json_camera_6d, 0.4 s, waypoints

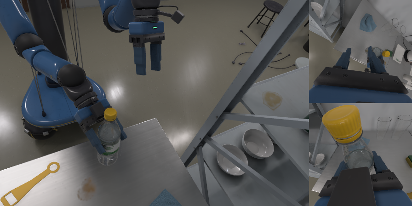R -122 113 658, 53 85 -4, -69 41 -59, 67. L -16 -97 641, 3 94 34, -60 29 -75, 56. Camera 763, 20 -60 -77
{"right": {"position": [-0.122, 0.113, 0.658], "rotation": [0.484, -0.342, -0.805, -0.694, 0.409, -0.592], "gripper": 0.067}, "left": {"position": [-0.016, -0.097, 0.641], "rotation": [0.802, 0.175, -0.571, -0.596, 0.289, -0.749], "gripper": 0.056}}

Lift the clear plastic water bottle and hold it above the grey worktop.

{"right": {"position": [-0.128, 0.077, 0.678], "rotation": [0.475, -0.455, -0.753, -0.659, 0.383, -0.647], "gripper": 0.057}, "left": {"position": [-0.057, -0.072, 0.612], "rotation": [0.752, 0.421, -0.507, -0.651, 0.360, -0.668], "gripper": 0.056}}
